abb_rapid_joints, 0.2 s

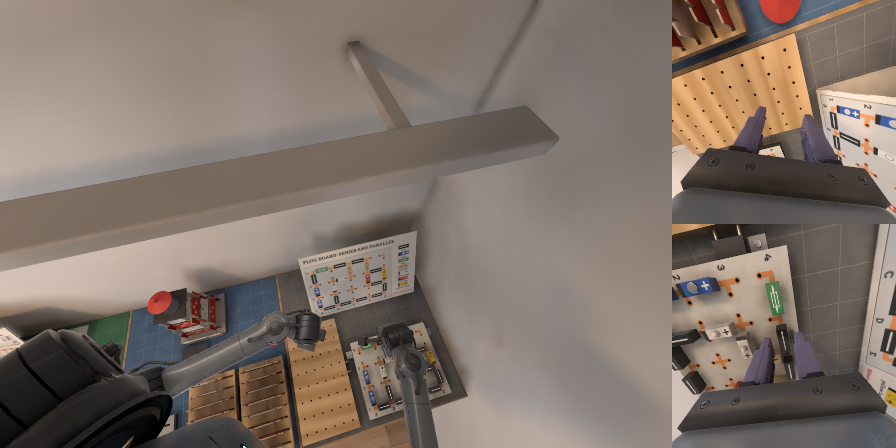R joints 2 5 -31 74 -18 -71 91, 360 -69 67, 1 2 -100, 68 73 3, 30. L joints -20 16 -24 105 -28 -79 -14, 240 143 125, 0 0 -100, 95 33 0, 50. Torso joints 786. Base. Camera 216 36 1020, 42 26 -87, 54 -84 0
T_ROB_R: MoveAbsJ [1.7,4.6,-30.9,74.3,-17.9,-71.4,90.7], vmax, fine, tool0;
T_ROB_R: g_MoveTo 30.0;
T_ROB_L: MoveAbsJ [-20.2,16.4,-24.4,105.2,-28.3,-78.6,-14.5], vmax, fine, tool0;
T_ROB_L: g_MoveTo 49.8;
Set_torso [786.2];
Set_base [0.0,0.0,0.0];

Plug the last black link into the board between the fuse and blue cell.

T_ROB_R: MoveAbsJ [-9.1,7.2,-22.0,88.6,-28.0,-66.6,89.9], vmax, fine, tool0;
T_ROB_L: MoveAbsJ [-15.0,16.1,-35.7,101.0,-18.6,-79.0,-6.6], vmax, fine, tool0;
T_ROB_L: g_MoveTo 46.4;
Set_base [-0.1,-0.1,0.0];
